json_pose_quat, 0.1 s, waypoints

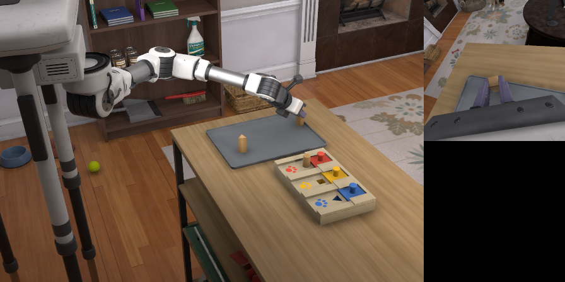R 907 220 52, 61 41 -68, 56 -83 0, 19. Base. Camera 374 -1357 966, 12 84 -53, 99 -16 -4
{"arm": {"position": [0.907, 0.220, 0.052], "rotation": [0.117, -0.878, -0.266, -0.381], "gripper": 0.019}, "base": [0.000, 0.000, 0.000]}

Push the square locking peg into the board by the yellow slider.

{"arm": {"position": [0.906, 0.211, 0.093], "gripper": 0.013}}
